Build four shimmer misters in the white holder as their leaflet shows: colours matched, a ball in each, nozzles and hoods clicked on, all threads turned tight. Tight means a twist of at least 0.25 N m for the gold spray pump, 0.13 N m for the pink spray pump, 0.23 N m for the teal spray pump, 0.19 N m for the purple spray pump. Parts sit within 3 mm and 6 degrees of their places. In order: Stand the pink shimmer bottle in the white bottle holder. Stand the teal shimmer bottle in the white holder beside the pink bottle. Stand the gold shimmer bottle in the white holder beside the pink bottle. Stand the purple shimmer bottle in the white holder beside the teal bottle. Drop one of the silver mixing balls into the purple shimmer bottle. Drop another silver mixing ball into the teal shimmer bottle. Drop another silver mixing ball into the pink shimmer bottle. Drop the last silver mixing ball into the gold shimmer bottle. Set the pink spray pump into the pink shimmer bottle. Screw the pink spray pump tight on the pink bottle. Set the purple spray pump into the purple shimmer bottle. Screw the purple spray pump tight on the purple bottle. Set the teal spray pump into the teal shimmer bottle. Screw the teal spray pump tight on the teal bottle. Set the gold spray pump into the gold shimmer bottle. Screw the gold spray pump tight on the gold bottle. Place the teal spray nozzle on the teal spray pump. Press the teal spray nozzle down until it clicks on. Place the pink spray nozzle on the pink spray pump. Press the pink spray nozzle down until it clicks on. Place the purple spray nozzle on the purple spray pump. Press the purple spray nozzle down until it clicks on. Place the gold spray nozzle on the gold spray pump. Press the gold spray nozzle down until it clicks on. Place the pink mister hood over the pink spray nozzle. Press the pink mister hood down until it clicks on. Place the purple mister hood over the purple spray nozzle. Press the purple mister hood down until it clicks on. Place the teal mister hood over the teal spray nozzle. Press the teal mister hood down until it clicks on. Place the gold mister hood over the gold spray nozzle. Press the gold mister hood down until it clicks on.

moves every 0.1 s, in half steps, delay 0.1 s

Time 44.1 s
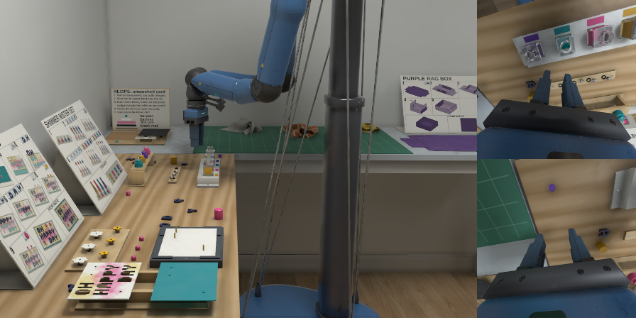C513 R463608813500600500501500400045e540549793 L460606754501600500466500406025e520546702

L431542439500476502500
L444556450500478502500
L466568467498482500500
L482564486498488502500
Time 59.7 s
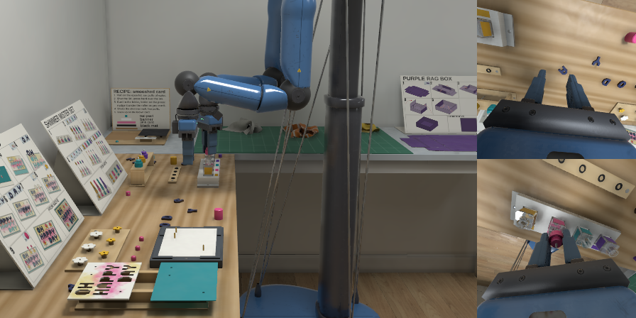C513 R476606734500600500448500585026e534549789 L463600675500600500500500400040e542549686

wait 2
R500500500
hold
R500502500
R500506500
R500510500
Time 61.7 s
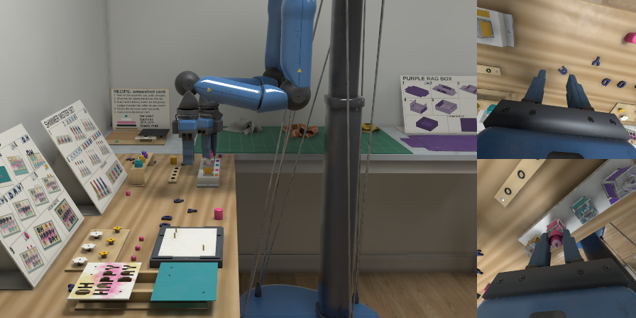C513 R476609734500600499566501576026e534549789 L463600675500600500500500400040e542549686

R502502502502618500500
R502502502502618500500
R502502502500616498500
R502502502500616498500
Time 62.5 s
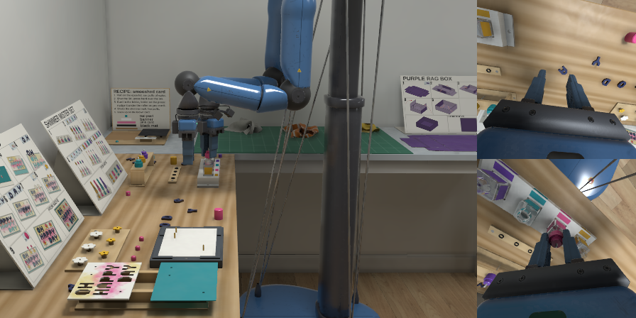C513 R476609734500600499559500419026e534549789 L463600675500600500500500400040e542549686

R502504500500618498500
R502504500500618500500
R502502500500616500500
R502502500500616498500
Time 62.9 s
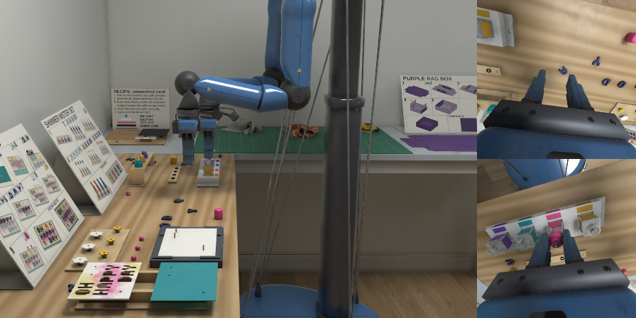C513 R476609734499600500473500404026e534549789 L463599675500600500500500400040e542549686

R502504500500616498500
R502502500500618500500
R502502502500618500500
R500502502498618500500
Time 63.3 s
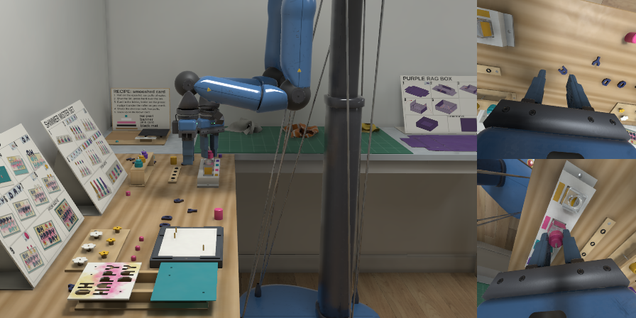C513 R476609734500600500408500461026e534549789 L463600675500600500500500400040e542549686

R500502500500616500500
R502502500500616500500
R500502500500610500500
R500502500500568500500
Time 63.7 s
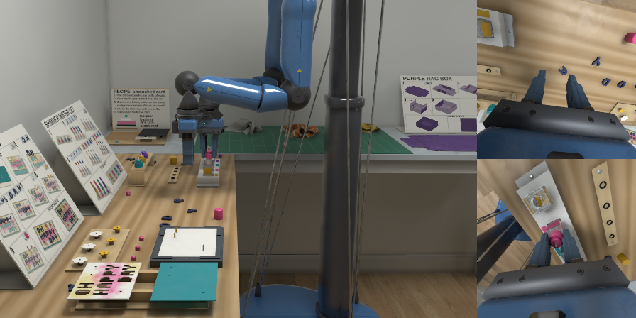C513 R476609734500600500411500545026e534549789 L463599675500600500500500400040e542549686

R500502500500522500500
R500502500500504500500
hold
hold
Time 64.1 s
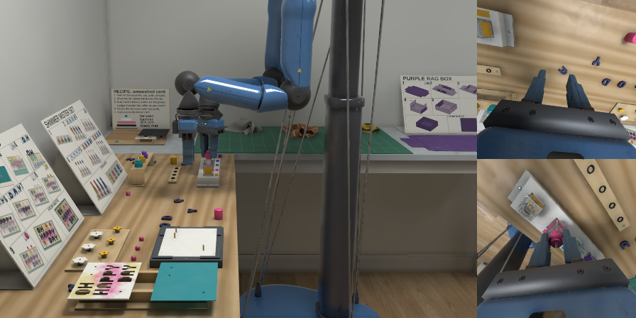C513 R476609734500600500416500554026e534549789 L463599675500600500500500400040e542549686

R500502500500498500510
R500502500500498500508
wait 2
R500500500500490500500
R500500500500450500500
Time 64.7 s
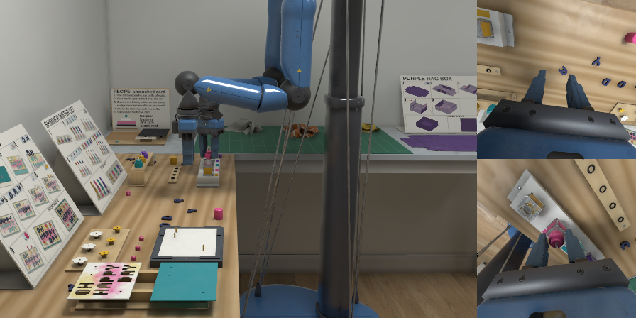C513 R476610734500600500415500553034e534549789 L463600675500600500500500400040e542549686

R500500500500406500500
R500498500500388500500
R500498500500384500500
R500500500500382500500
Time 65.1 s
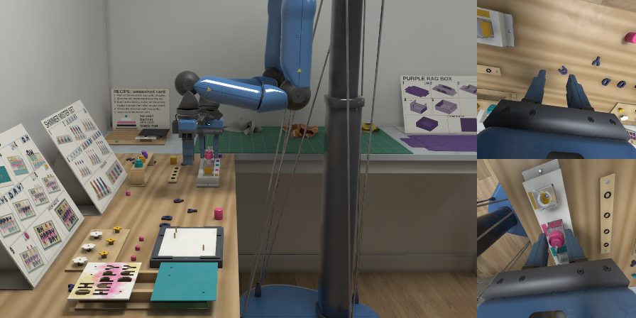C513 R476610734500600500401500486034e534549789 L463599675500600500500500400040e542549686

R500500500500384500500
R502500500500384500500
R502500500500382500500
R500500500500384500500
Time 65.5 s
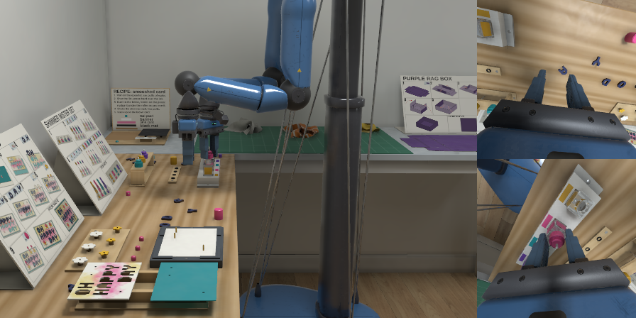C513 R476610734500600500449500414034e534549789 L463599675500600500500500400040e542549686

R500498500500384500500
R500498500500382500500
R500500500500382500500
R500500500500384500500
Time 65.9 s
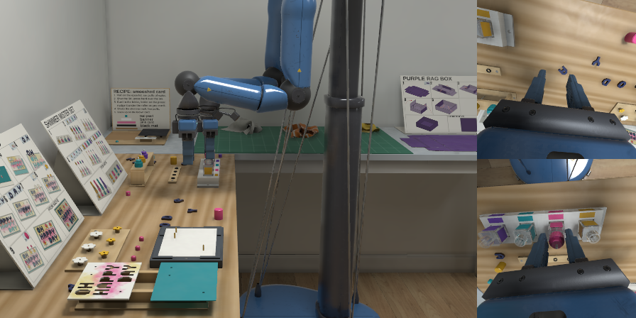C513 R476610734500600500536500407034e534549789 L463599675500600500500500400040e542549686

R500500500500384500500
R500500500500384500500
R500500500500384500500
R500500500500382500500
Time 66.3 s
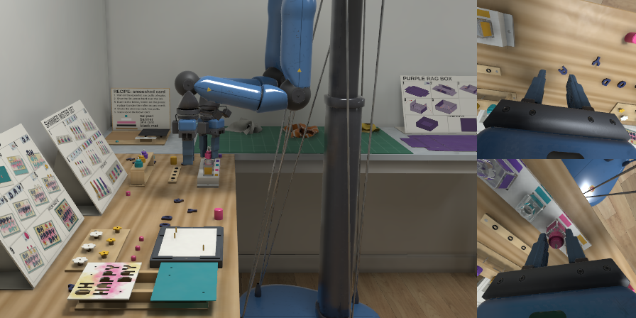C513 R476610734500600499595500469034e534549789 L463599675500600500500500400040e542549686

R500500500502382500500
R500498502500384500500
R500498500500384500500
R500500500500384500500
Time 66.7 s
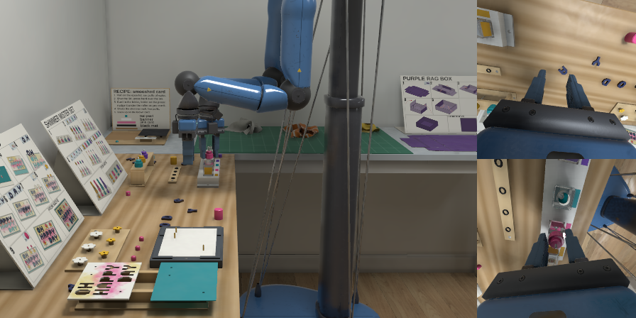C513 R476610735501600500583500555034e534549789 L463600675500600500500500400040e542549686

R500500500500382500500
R500500500500382500500
R500500500500384500500
R500500500498384500500
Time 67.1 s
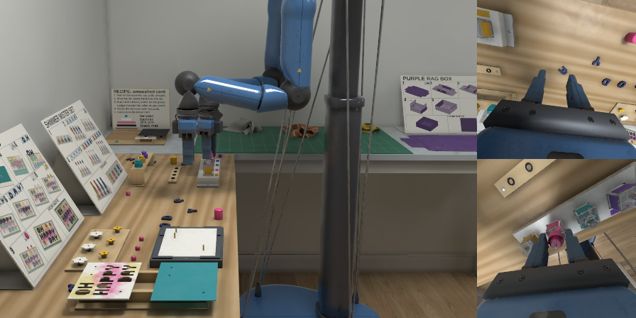C513 R476610734500600500509500600034e534549789 L463599675500600500500500400040e542549686

R502500500498392500500
R502500500500432500500
hold
hold
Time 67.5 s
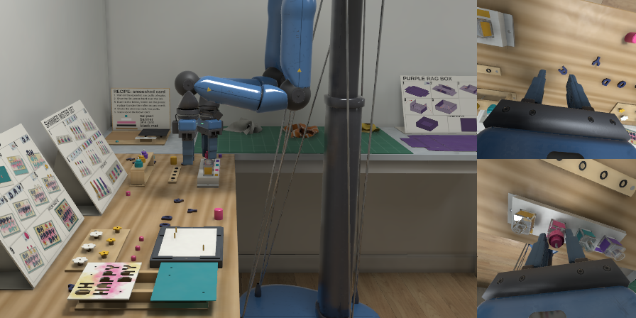C513 R476610734500600500448500585034e534549789 L463599675500600500500500400040e542549686

R500498500500500500500
hold
R500500500500500500486
hold
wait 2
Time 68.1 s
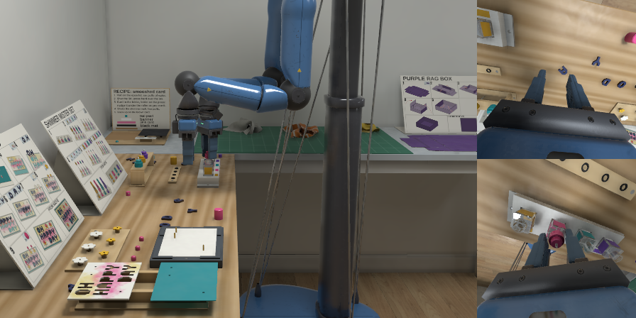C513 R476610734500600500448500585030e534549789 L463599675500600500500500400040e542549686

hold
hold
R500500500500508500500
R500500500500550500493
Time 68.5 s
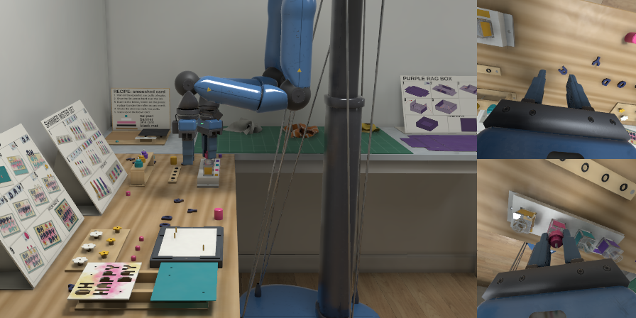C513 R476610734500600500450500587026e534549789 L463599675500600500500500400040e542549686

R500500500500594502504
R500500500500614502500
R500500502500616500500
R500500502500616500500
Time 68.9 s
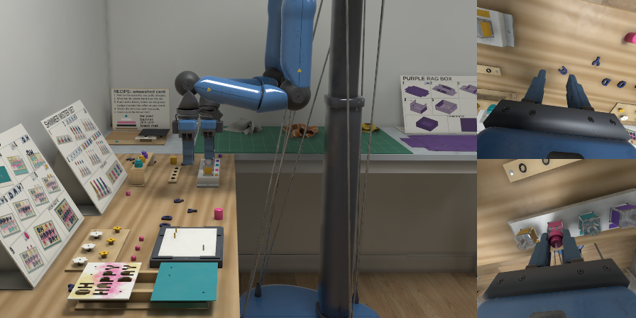C513 R476610734500600500527500596026e534549789 L463600675500600500500500400040e542549686

R500500502502618500500
R500500502502616500500
R500500502500616500500
R500500502500618500500
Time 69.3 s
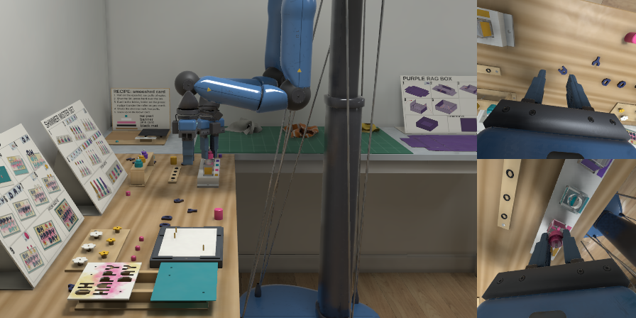C513 R476610734500600499592500539026e534549789 L463600675500600500500500400040e542549686

R500500502502618500500
R500500502502616498500
R500500502500616498500
R502500502500618500500
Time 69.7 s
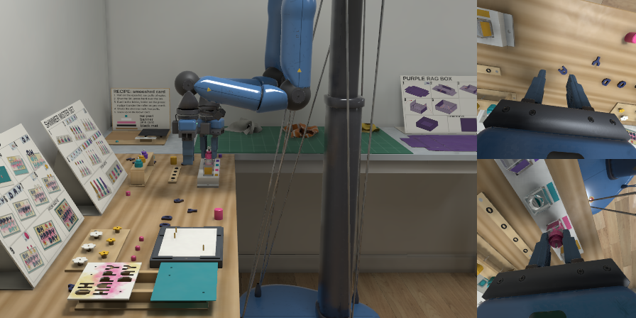C513 R476610734500600499588500453026e534549789 L463600675500600500500500400040e542549686

R502500502502618500500
R502500502502616498500
R502500500500616498500
R502500500500618500500
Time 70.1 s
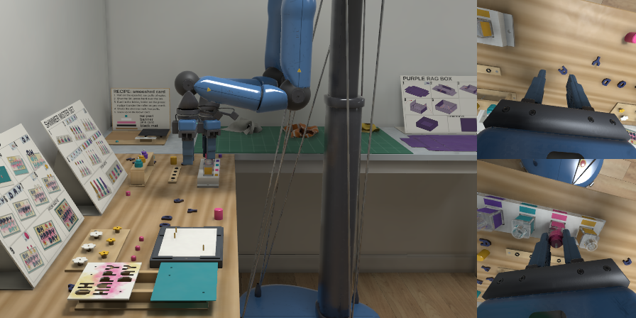C513 R476610734500600500518500402026e534549789 L463600675500600500500500400040e542549686

R502500500500618500500
R502500500500616498500
R502500500500616498500
R502500500500618500500
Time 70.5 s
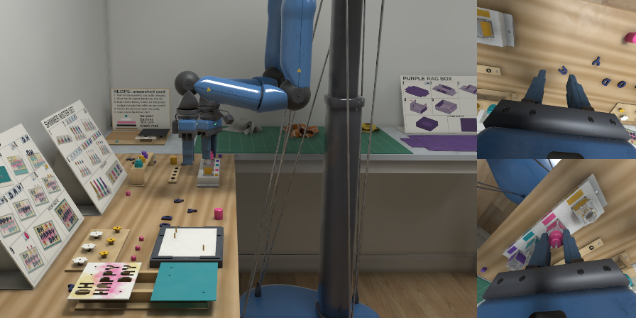C513 R476610734500600500434500425026e534549789 L463600675500600500500500400040e542549686

R502500500500618500500
R500500500498616500500
R500500500498616500500
R502500500500618500500
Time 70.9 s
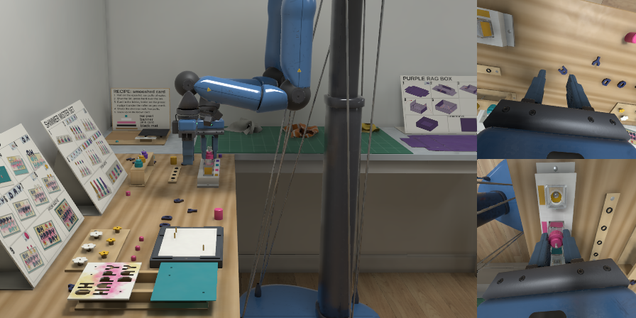C513 R476610734500600500400500493026e534549789 L463600675500600500500500400040e542549686

R502500500500610498500
R500500500500566498500
R500500500500522500500
R502498500500504500500
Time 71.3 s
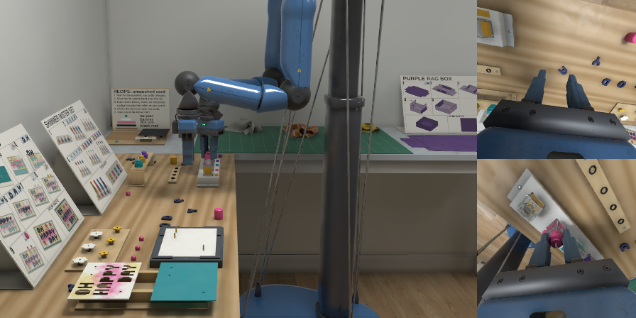C513 R476610734500600500416500554026e534549789 L463600675500600500500500400040e542549686

hold
R500500500
hold
hold
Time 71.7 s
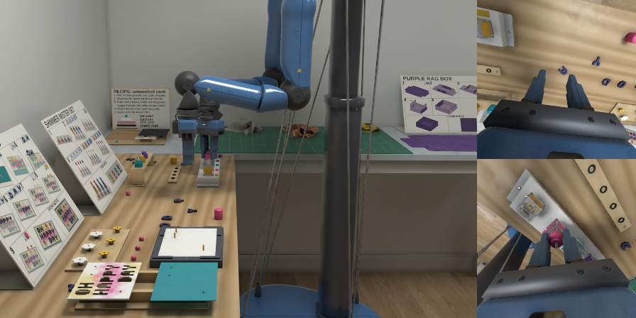C513 R476610734500600500416500554026e534549789 L463600675500600500500500400040e542549686

R500498500500500500510
R500498500500500500508
hold
hold
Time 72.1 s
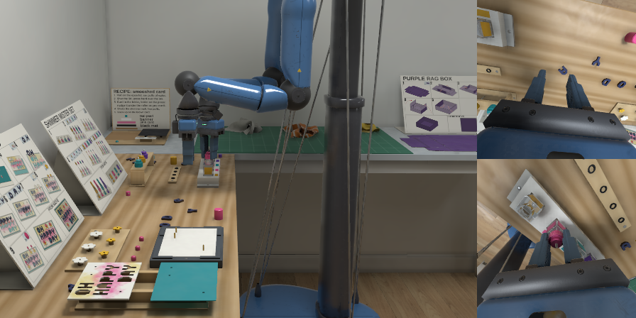C513 R476610734500600500416500554031e534549789 L463599675500600500500500400040e542549686

hold
hold
R500500500500488500500
R500500500500446500500
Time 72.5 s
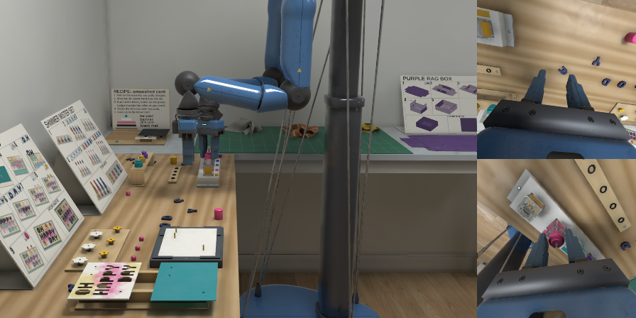C513 R476610734500600500414500551034e534549789 L463599675500600500500500400040e542549686

R500500500500404500500
R502500500500386500500
R502500500500382500500
R500500502500384500500
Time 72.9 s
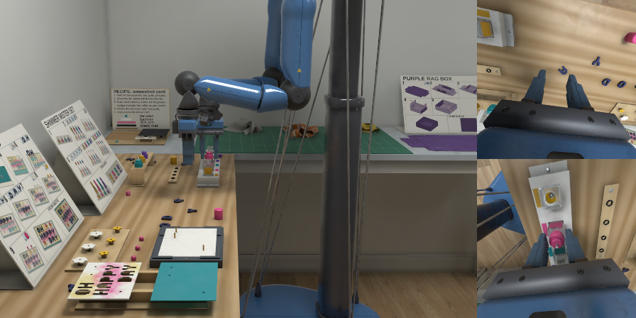C513 R476610734500600500404500473034e534549789 L463600675500600500500500400040e542549686

R500500502500396500500
R500500500500438500500
R500500500500480500500
hold
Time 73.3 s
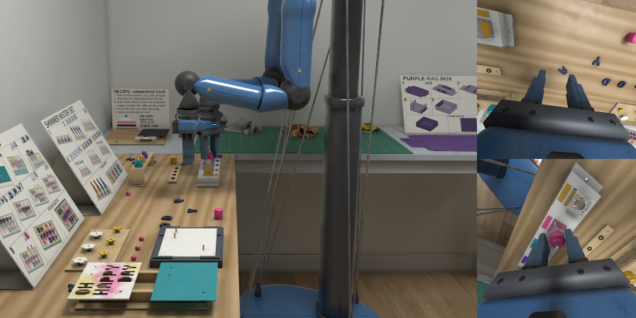C513 R476610734500600500429500430034e534549789 L463599675500600500500500400040e542549686

R500498500500500500500
hold
R500500500500500500485
hold
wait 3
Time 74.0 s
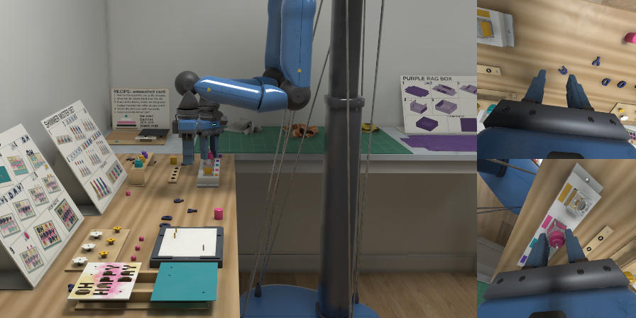C513 R476610734500600500429500430029e534549789 L463599675500600500500500400040e542549686

hold
R500498500500512500500
R500500500500554500492
R500500500500596500500
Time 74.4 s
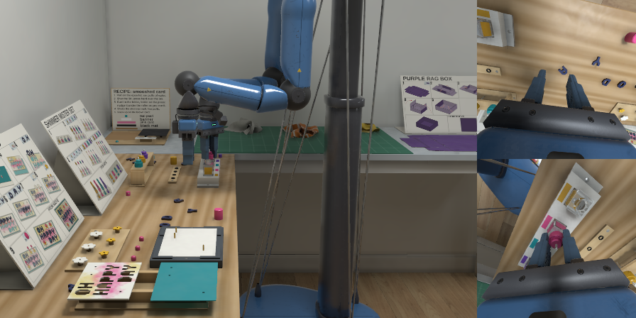C513 R476610734500600500422500437026e534549789 L463600675500600500500500400040e542549686

R500500500500614500500
R500500500500616500500
R500498500500618500500
R500498500500608502500
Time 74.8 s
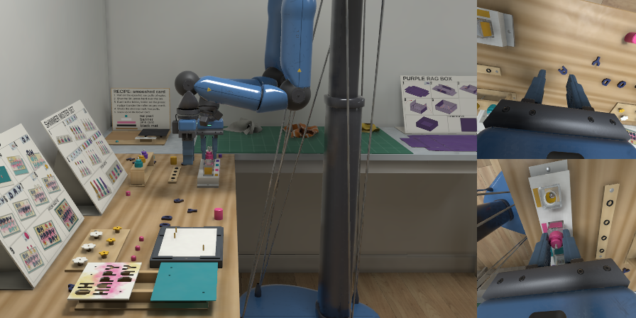C513 R476610734500600500400500506026e534549789 L463599675500600500500500400040e542549686

R502498502500564500500
hold
R502500500500506500500
hold
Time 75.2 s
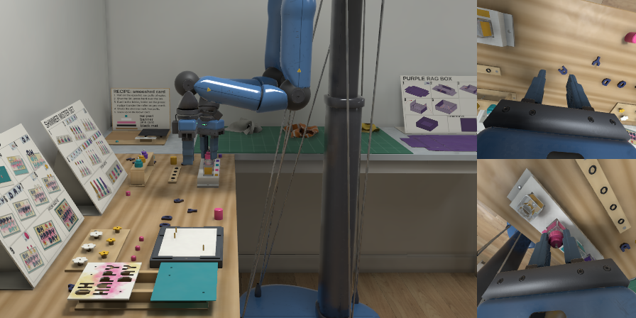C513 R476610734500600500415500553026e534549789 L463600675500600500500500400040e542549686

hold
R500500500500502500514
hold
hold
hold
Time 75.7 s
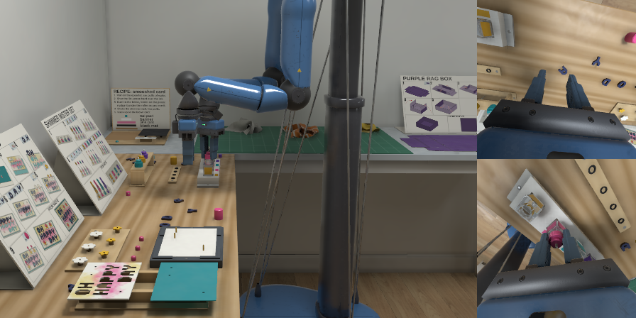C513 R476610734500600500415500553028e534549789 L463600675500600500500500400040e542549686

hold
hold
R500492500500496500500
R498468502500486500500
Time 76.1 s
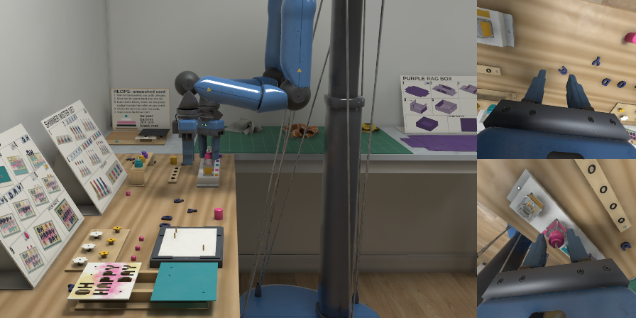C513 R476610734500600500415500553040e534549789 L463600675500600500500500400040e542549686

R488444503500470500500
R461430508502440500500
R435434515502414500500
R414456521500404500500
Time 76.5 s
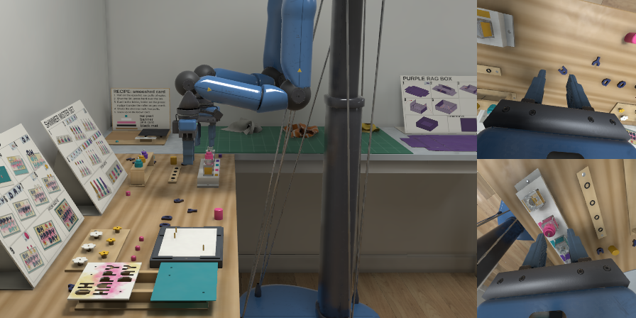C513 R468596737500600500401500512040e529548786 L463599675500600500500500400040e542549686

R402480525500404500500
R398500525500404500500
R400514525500404500500
R400524525500402502500
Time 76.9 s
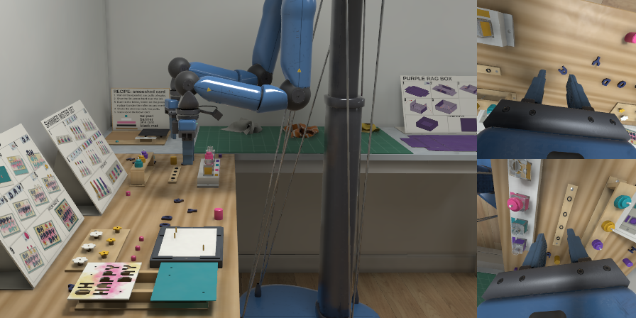C513 R446595742501600499418500443040e515545781 L463600675500600500500500400040e542549686

R400530525500400502500
R402538523500402502500
R406544522500404502500
R430544518500426502500
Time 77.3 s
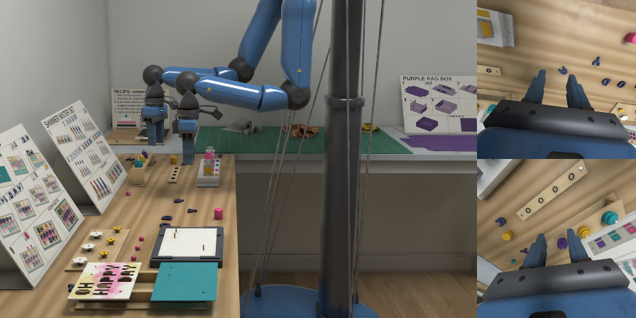C513 R427602747501600500470500405040e502540778 L463599675500600500500500400040e542549686

R455542511500452502500
R478540504500476502500
R494534501
R502520500
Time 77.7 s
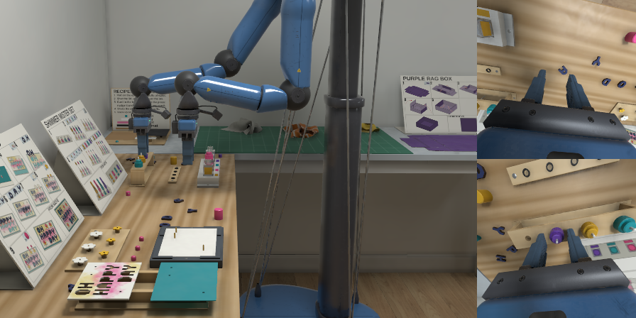C513 R418612750500600500501500400040e490533776 L463600675500600500500500400040e542549686

hold
hold
hold
R500500500500500500480
hold
